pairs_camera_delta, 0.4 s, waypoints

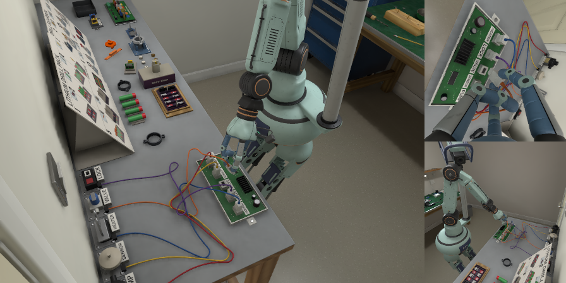R 63 71 1014, -25 93 26, -81 -5 -59, 26, tips 0 29 103, 16 6 149, -16 5 149. Base. Camera 901, 3 -69 -73

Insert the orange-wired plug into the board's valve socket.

position x=-12 y=+19 z=+19 rotation rx=+2.4 ry=-6.5 rz=+15.6 grip=-15 thumb thumb_x=+0 thumb_y=+0 thumb_z=+0 index index_x=-13 index_y=-1 index_z=-5 middle middle_x=+13 middle_y=-2 middle_z=-5 | base forward=+0 left=+0 turn_left=+0.0
